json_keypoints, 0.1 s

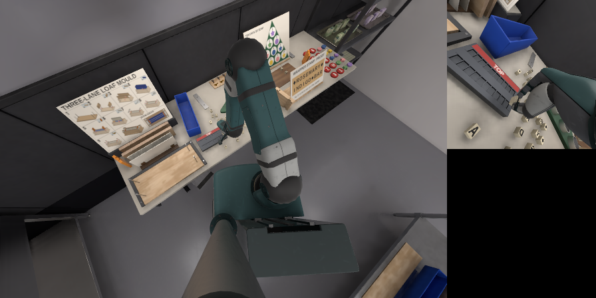R 445 150 67, 6 -11 -99, 87 49 0, 4, tips 15 34 124, 16 60 125, 7 45 63. Base. Head -3 68. Camera -3 170 893, 37 -2 -93, -5 -100 0
{"arm": {"points": [438.5, 162.2, 186.1, 435.1, 143.7, 67.0, 455.8, 155.3, 67.0], "thumb": [14.9, 33.6, 123.5], "index": [16.5, 59.8, 125.0], "middle": [6.6, 44.9, 62.6]}, "base": [0.0, 0.0, 0.000], "head": [-0.046, 1.187]}

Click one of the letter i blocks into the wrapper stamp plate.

{"arm": {"points": [437.6, 162.4, 183.8, 435.8, 145.0, 64.7, 453.3, 154.7, 64.7], "thumb": [18.4, 62.2, 111.0], "index": [21.1, 31.4, 111.0], "middle": [6.6, 44.5, 63.1]}}
